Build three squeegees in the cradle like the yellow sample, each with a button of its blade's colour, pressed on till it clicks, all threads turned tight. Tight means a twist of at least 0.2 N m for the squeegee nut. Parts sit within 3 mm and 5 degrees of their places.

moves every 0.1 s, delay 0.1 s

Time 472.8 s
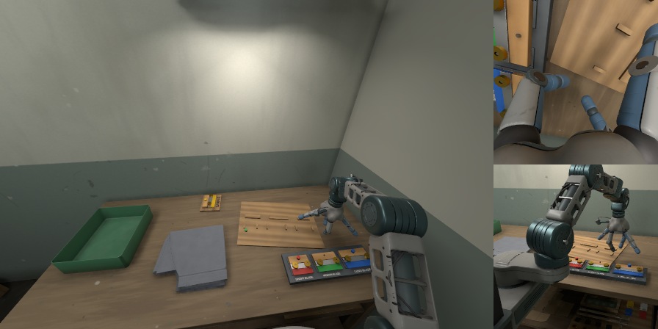C532 R597672385500600500532501595036t500473657i624500638m500528657r376500638e586579320

R482509520501486500500
R491506510501494500500
hold
hold
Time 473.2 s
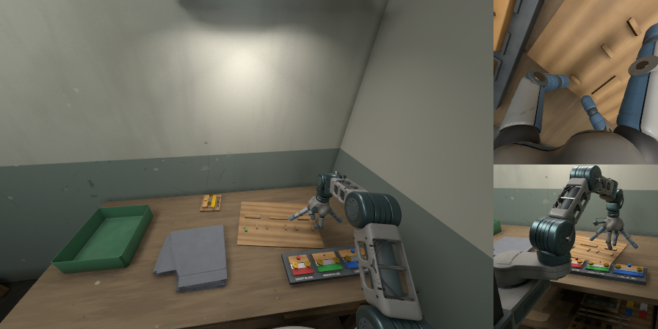C532 R589675394500600500505500600036t500473657i624500638m500528657r376500638e582583327

hold
hold
R500509500
R500517499
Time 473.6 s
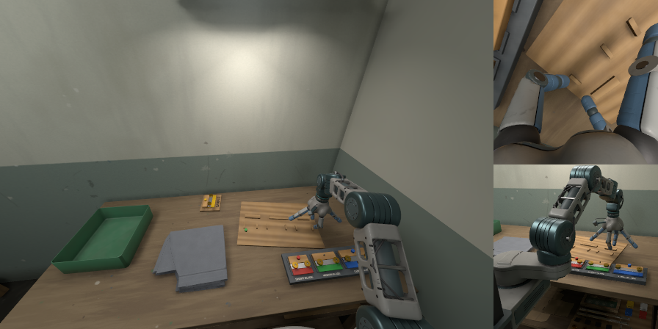C532 R589675394500600500505500600036t500473657i624500638m500528657r376500638e582583327

R500520500
R500518500
R500514500
R500509500
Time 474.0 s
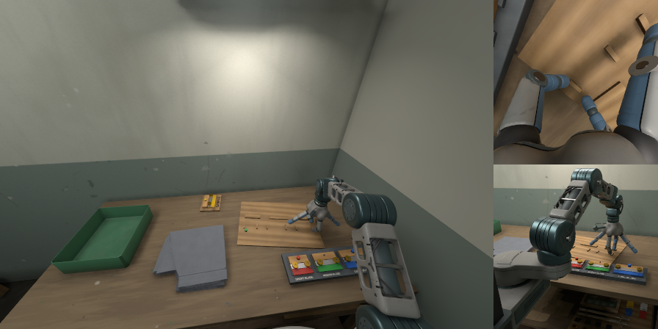C532 R589683394500600500505500600036t500473657i624500638m500528657r376500638e582586329

R500505500
hold
hold
hold
